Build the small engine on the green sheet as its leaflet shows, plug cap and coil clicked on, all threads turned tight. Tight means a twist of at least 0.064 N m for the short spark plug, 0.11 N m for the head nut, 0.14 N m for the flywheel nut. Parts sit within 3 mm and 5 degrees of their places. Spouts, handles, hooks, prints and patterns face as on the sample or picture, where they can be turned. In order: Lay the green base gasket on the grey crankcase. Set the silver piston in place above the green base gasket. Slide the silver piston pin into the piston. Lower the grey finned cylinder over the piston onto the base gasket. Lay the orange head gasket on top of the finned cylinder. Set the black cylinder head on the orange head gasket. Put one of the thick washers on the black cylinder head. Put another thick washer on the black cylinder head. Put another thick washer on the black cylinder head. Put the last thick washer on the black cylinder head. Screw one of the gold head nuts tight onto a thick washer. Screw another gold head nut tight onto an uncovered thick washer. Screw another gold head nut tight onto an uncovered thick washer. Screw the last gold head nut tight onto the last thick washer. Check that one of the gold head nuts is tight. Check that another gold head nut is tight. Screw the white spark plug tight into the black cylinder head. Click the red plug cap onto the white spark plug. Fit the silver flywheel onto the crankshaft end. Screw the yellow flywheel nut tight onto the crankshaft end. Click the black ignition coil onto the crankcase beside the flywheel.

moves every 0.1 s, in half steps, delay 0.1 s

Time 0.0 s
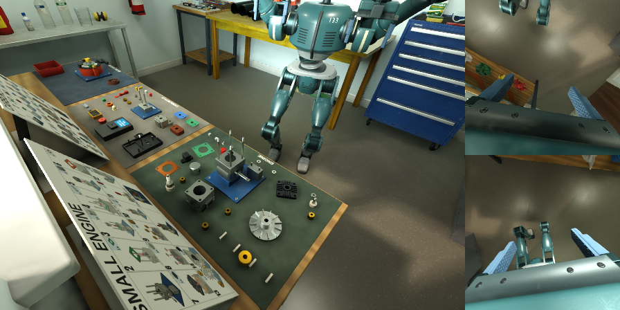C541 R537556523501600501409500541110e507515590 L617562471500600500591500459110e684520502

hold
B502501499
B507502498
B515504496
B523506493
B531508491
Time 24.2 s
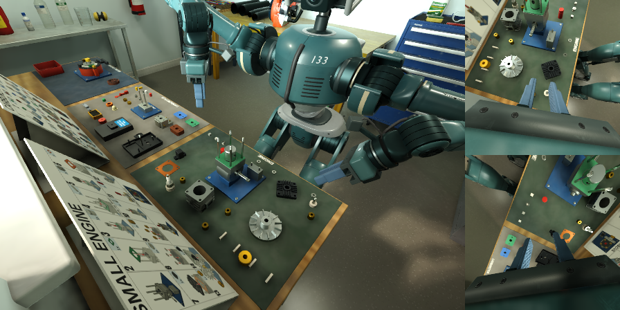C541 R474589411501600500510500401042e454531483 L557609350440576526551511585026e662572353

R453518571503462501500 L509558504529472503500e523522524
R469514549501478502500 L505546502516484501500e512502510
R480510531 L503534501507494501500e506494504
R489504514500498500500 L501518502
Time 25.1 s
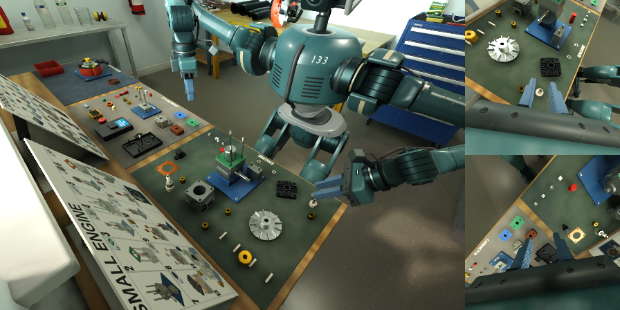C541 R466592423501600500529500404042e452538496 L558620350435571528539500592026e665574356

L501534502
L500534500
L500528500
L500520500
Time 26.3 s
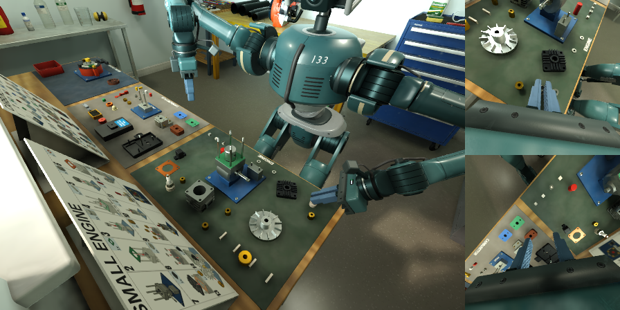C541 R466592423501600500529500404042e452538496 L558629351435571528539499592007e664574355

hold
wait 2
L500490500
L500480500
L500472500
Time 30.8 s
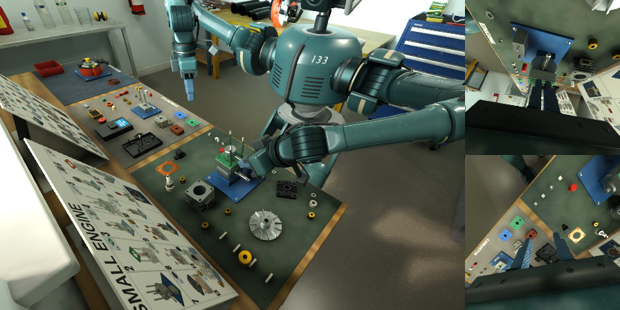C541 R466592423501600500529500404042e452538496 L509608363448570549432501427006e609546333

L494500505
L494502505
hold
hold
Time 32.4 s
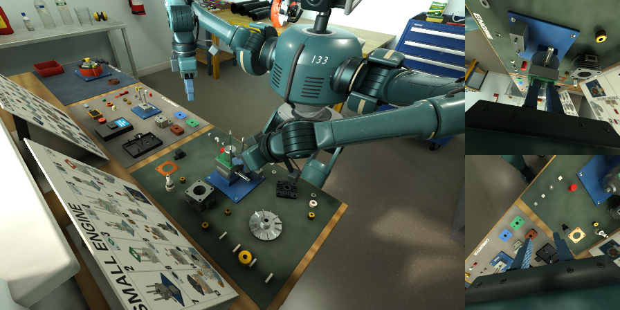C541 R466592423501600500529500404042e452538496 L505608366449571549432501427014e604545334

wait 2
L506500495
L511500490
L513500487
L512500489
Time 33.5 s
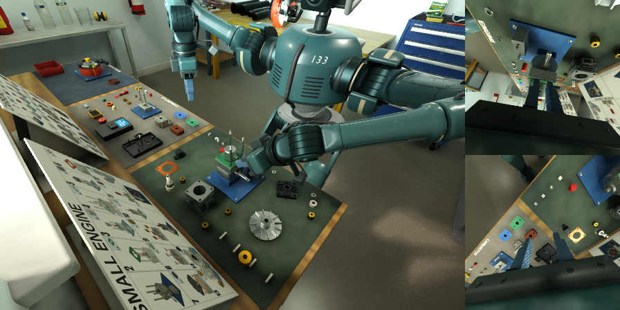C541 R466592423501600500529500404042e452538496 L508608364449571549432501427014e607545333

hold
hold
hold
hold
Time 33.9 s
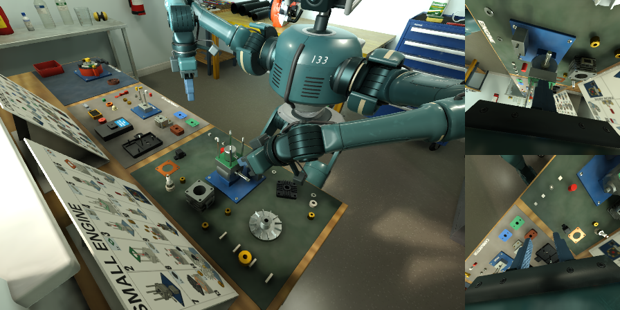C541 R466592423501600500529500404042e452538496 L508608364449571549432501427000e607545333

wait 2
L496500502
L492500506
L488500511
L488500511498498501500
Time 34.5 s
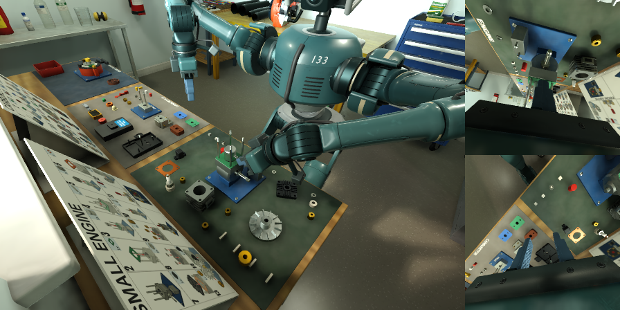C541 R466592423501600500529500404042e452538496 L507608365449571549432501427000e606545333

L489500510
L491498509
hold
hold
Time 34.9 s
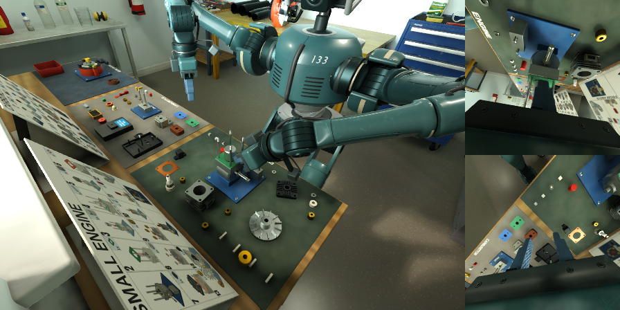C541 R466592423501600500529500404042e452538496 L505608367448571548432500427000e604544334

L500500500
hold
R501500497500500500538 L502500499
R504496485500498500500 L511490490
R506492468500492500500 L523478479499502498500
R511486438500474500500 L540466464490508498500
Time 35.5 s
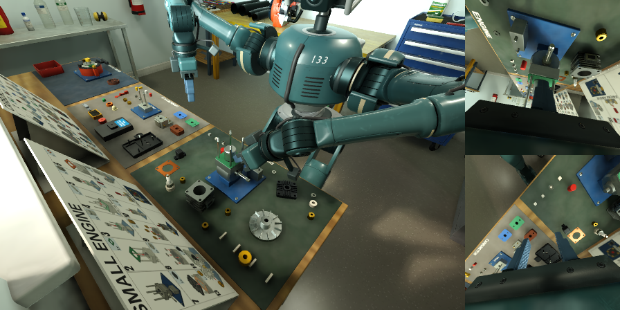C541 R466591422501600500529500404055e452537495 L506607366448571548432500426000e605544334

R517484413500452500500 L555458454480514497500
R521486400500432500500 L569460450462528492500
R520488398500420500500 L577468452449540488500
R518492399500414500500 L585472455444550483500e531472518
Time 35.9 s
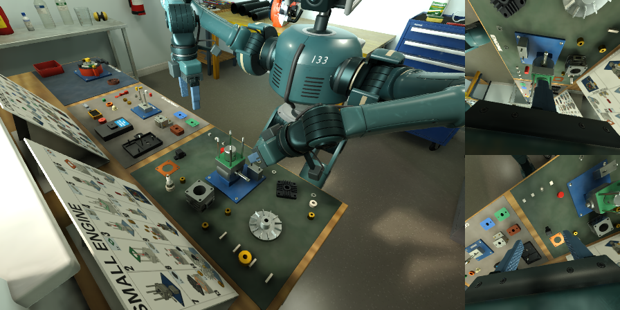C541 R470588403501600501563500422080e453533473 L518599356458581540422490438000e616537337

R518496399500412500500 L593476453444556479500e532482515
R520504398498412501500 L601480451447560475500e530480516
R520510398498412501500 L603482455450562472500
R519518401498412501500 L597484462459556472500
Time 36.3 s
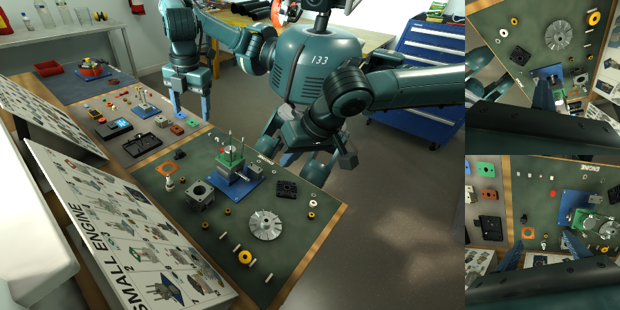C541 R474588382501600501597500474080e458536451 L538594346483597518403486479000e623533341

R518530403500414500500 L586488470467546474500e530500510
R516544407499414498500 L563494479480528483500e528516502
R513556415497412499500 L541496488491514491500e523520497
R511572429498412501500 L520498495
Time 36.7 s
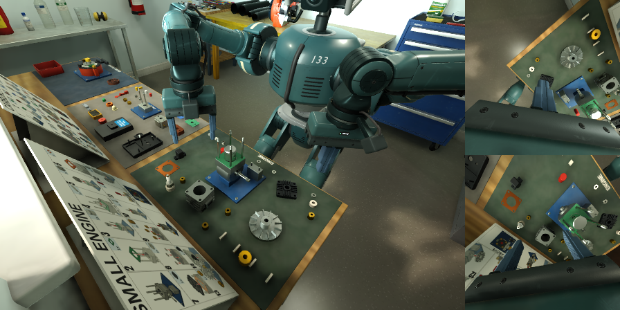C541 R477595362501600502593498536080e466545433 L553592341499600501400499508000e629536341

R508584445498418501500 L506500499
R504588464498436501500
R501582479498458501500
R500560491498478501500
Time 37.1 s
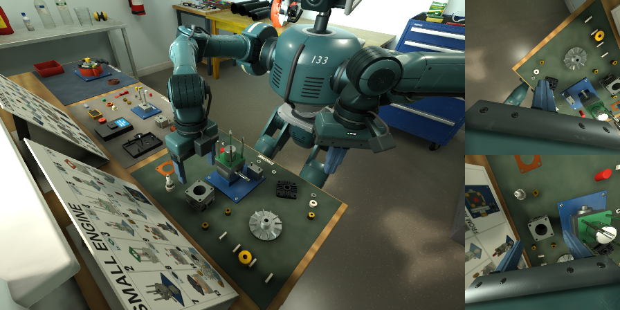C541 R479610352500600502566499575080e470554426 L555592341500600500400500509000e630536341

R501538497
R500518500
hold
hold
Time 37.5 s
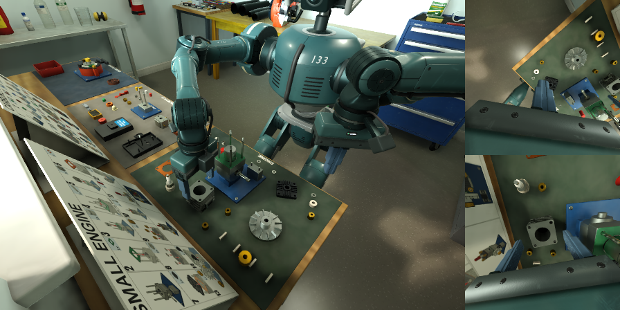C541 R479619351500600501558499581080e470559425 L555592341500600500400500509000e630536341

hold
R500510500
R500524500
R498534501
R498536501
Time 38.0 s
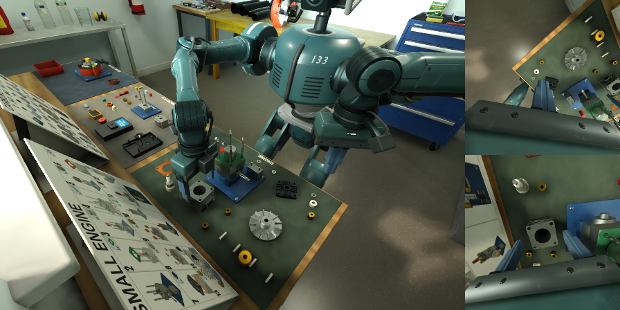C541 R479622351500600501558499581080e469561425 L555592341500600500400500509000e630536341

R498528501
R500520500
hold
hold
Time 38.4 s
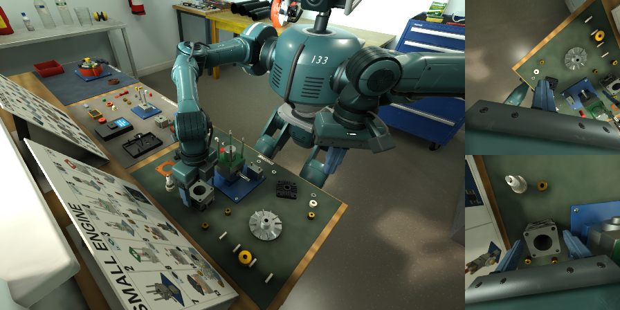C541 R479627352500600501558499581080e469563425 L555592341500600500400500509000e630536341

R500500500
hold
R500500500500500500470
hold
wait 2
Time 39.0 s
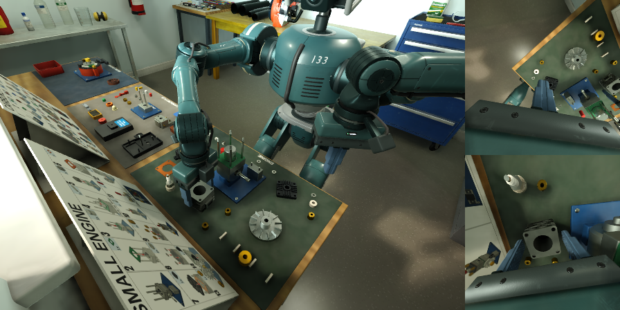C541 R479627352500600501558499581066e469563425 L555592341500600500400500509000e630536341

hold
hold
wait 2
R500486500500500500490
R500466500500496500500
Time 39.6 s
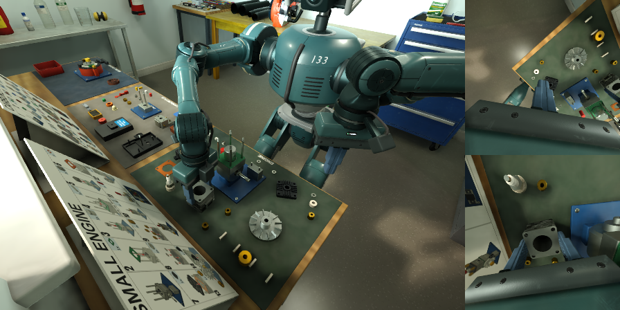C541 R479627352500600501558499581058e469563425 L555592341500600500400500509000e630536341

R503436501500486500500
R504416503500472500500e505454506
R507398505500452500500
R513390512500434500500
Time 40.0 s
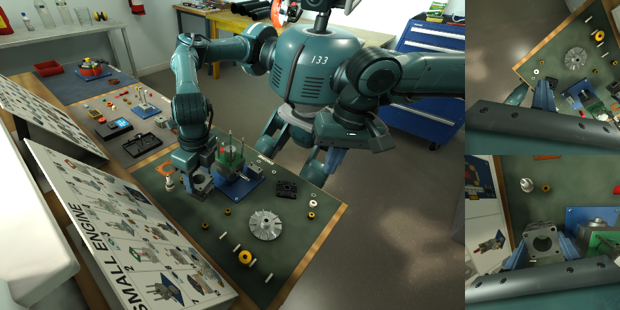C541 R479611352500600501541499591057e470554426 L555592341500600500400500509000e630536341

R518390518499424498500
R523394524499422498500
R531398529500422500500
R539402536498422501500
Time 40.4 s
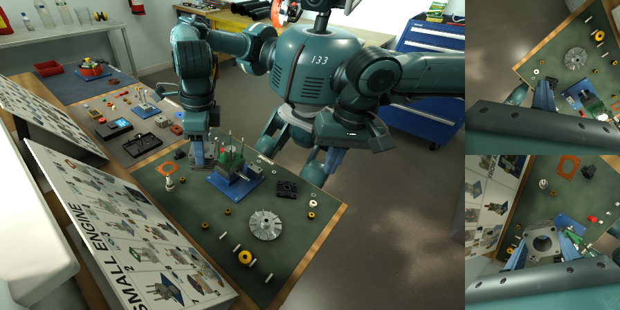C541 R484589357500600501487500599057e471545429 L555592341500600500400500509000e630536341

R545414545500426500500
R549430549500430500500
R549460547500442500500
R541490542500452500500
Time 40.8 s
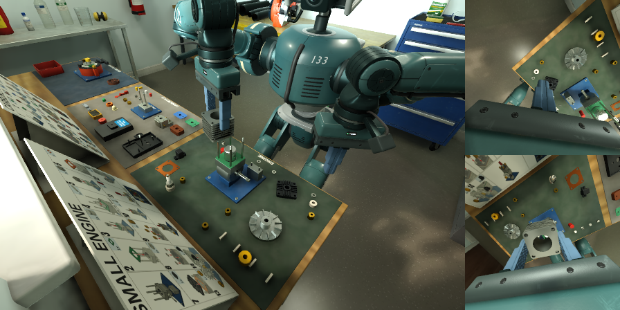C541 R494574366500600500441500581057e469538434 L555592341500600500400500509000e630536341

R531522531502466499500e483504515
R522544520502476499500
R512546510500486500500
R504534503
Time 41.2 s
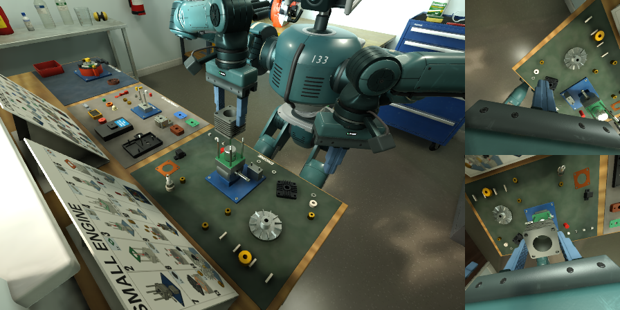C541 R499581371500600500427500568057e466540436 L555592341500600500400500509000e630536341

R501516502
hold
hold
hold
R499502498502500499500
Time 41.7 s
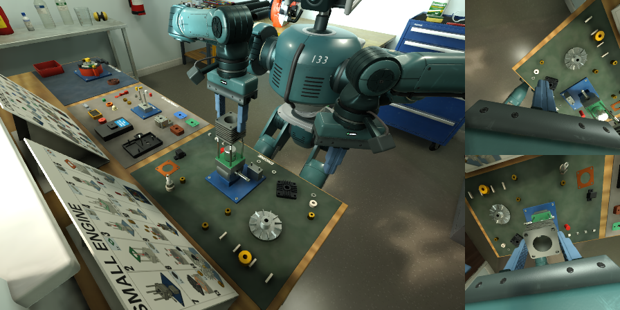C541 R499583371500600500426500568057e465542436 L555592341500600500400500509000e630536341

R499506498502502499500
R500510500
R500508500
R500508500
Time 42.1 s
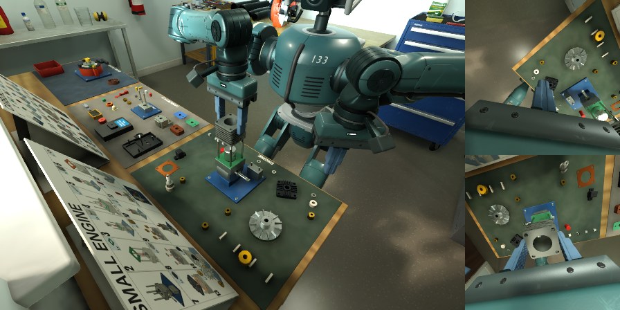C541 R499585371501600501427500568057e465543436 L555592341500600500400500509000e630536341

R500506500
hold
hold
hold
R500516500
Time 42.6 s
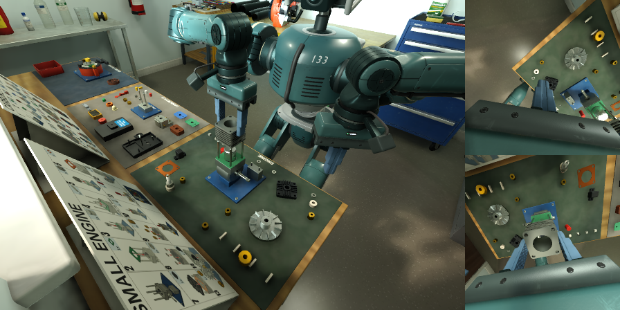C541 R499586371500600501427500568057e465543436 L555592341500600500400500509000e630536341

R500534500
R501548502
R501552502
R500556500
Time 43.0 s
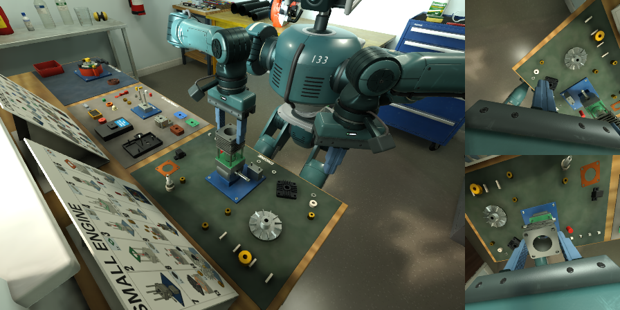C541 R499595371500600501427500568057e463547436 L555592341500600500400500509000e630536341

R500552500
R500546500502500499500
R500536500
hold
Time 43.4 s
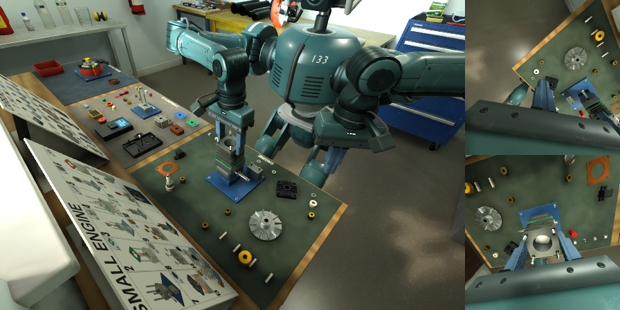C541 R499603371501600501427500568057e462551435 L555592341500600500400500509000e630536341

hold
R500504500
R500500500
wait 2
R500500500500500500512
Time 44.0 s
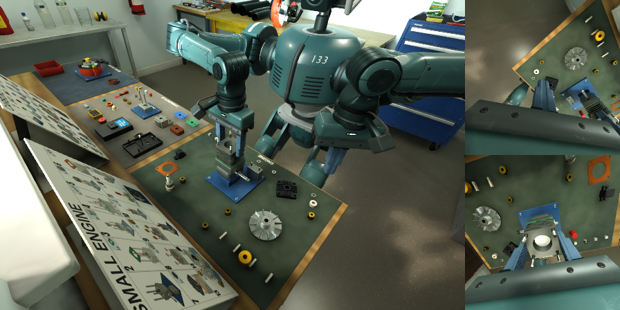C541 R499603371500600502427499568057e462551435 L555592341500600500400500509000e630536341

hold
hold
hold
hold
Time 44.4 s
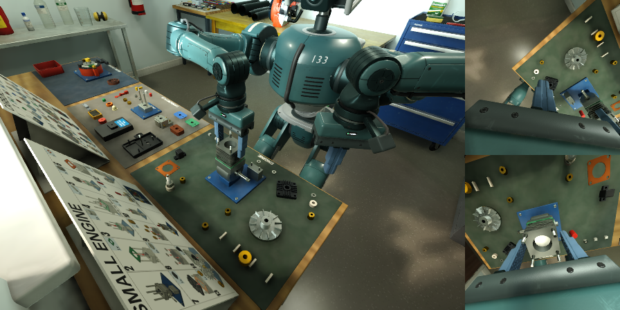C541 R499603371500600502427499568069e462551435 L555592341500600500400500509000e630536341

hold
R500484500
R500464500
R498438501
R494424501e513458507
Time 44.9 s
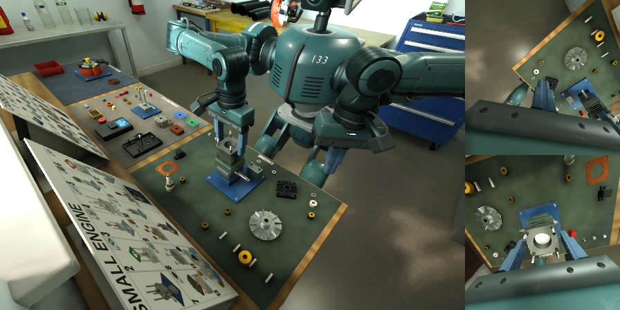C541 R499598371500600502427499568069e463548435 L555592341500600500400500509000e630536341

R480434505
R462458508500498500500
R432492516
R408522522500498500500
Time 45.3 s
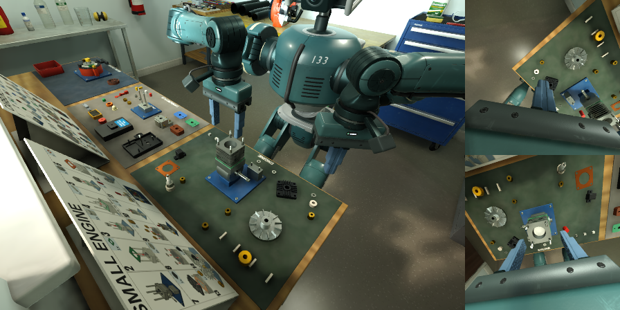C541 R494587372501600501426500568069e461544440 L555592341500600500400500509000e630536341

R395550526500496500500
R392566526500496500500
R395576524500496500500
R400584524499496503500
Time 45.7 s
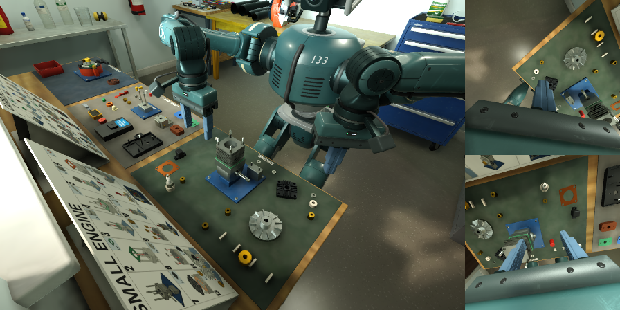C541 R475595377501600501425500566069e454550447 L555592341500600500400500509000e630536341

R406590523499496503500
R414594521500496500500
R431588515500496500500e487534522
R450580512e491532513
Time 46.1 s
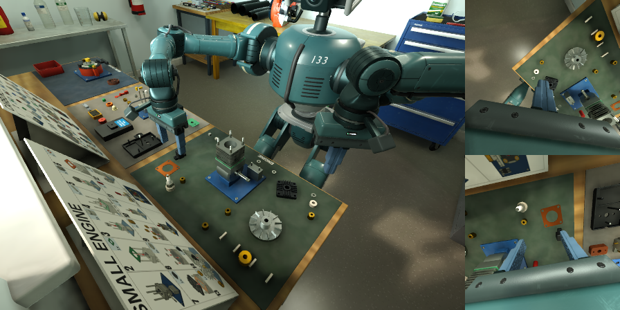C541 R454616383501600501423500564069e448562457 L555592341500600500400500509000e630536341

R472558507e495524507
R488538504
R497516499
R500506500
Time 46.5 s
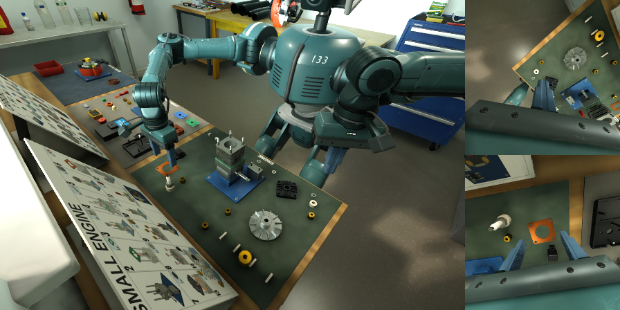C541 R449627384501600501422500563069e447566458 L555591341500600500400500509000e630536341

hold
hold
R502510499500500500504
R502522499
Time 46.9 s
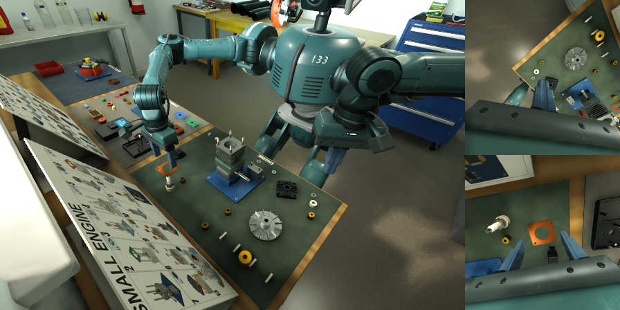C541 R449628384500600501422500563073e447566458 L555592341500600500400500509000e630536341

R502534499
R500536500
R501530502498498501500
R500520500
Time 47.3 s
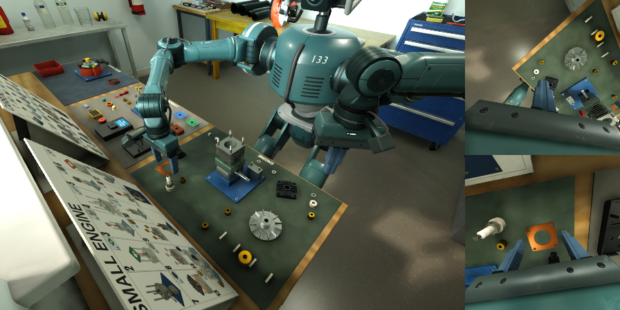C541 R449635384500600501422500562073e447569457 L555592341500600500400500509000e630536341

R500510500500500500500
hold
hold
R500502500500500500481
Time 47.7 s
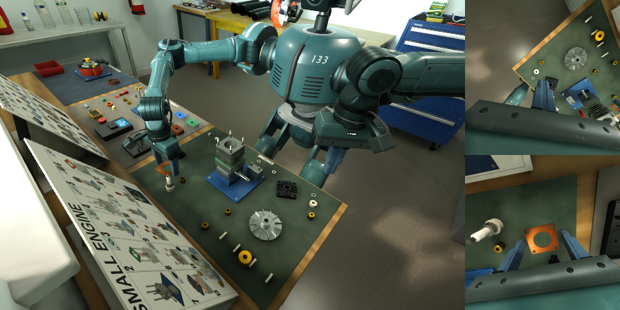C541 R449636384500600501422499562073e447570457 L555592341500600500400500509000e630536341

hold
hold
hold
hold
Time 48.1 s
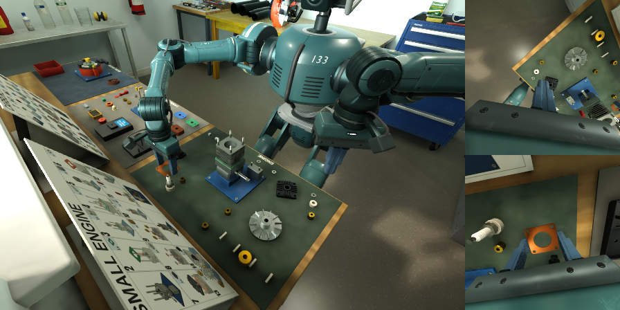C541 R449636384500600501422499562057e447570457 L555592341500600500400500509000e630536341

hold
R500488500500500500496
R500470500
R505440497
R513418498
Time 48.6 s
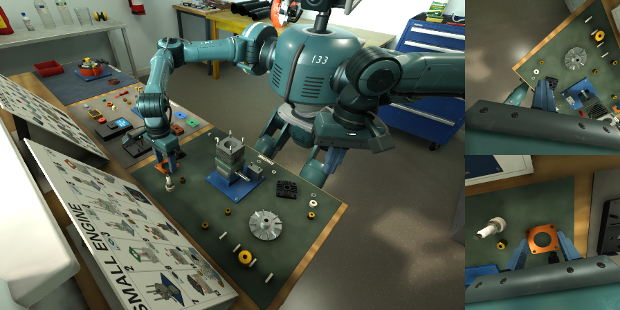C541 R449630384500600501422499563057e447567457 L555592341500600500400500509000e630536341

R528400493500502500500
R542392490500504500500
R560394485
R572402484500504500500e520448474
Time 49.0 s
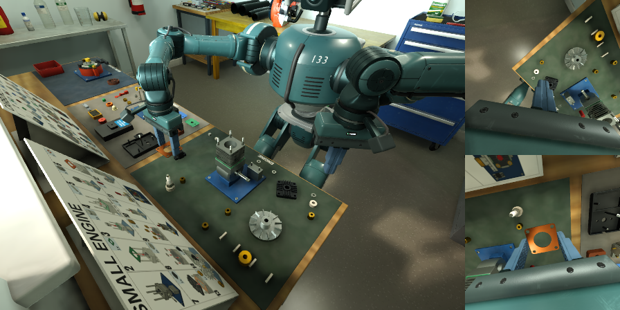C541 R457608382500600500423500564057e449558455 L555592341500600500400500509000e630536341

R584414480e527450464
R592422478502504499500e533450459
R600434476e536458455
R604444474499504498500
